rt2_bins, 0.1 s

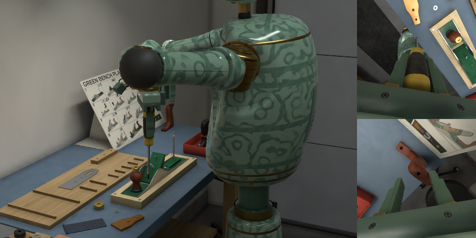R 439 -614 1017, 2 0 -100, 61 -79 1, 44. L 317 213 1145, 0 -1 -100, 41 -91 1, 29. Base. Camera -37 1567 1616, 19 -94 -30, -98 -20 0

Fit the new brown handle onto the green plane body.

0 128 127 123 128 128 154 152 128 128 128 128 128 128 211 128 128 128
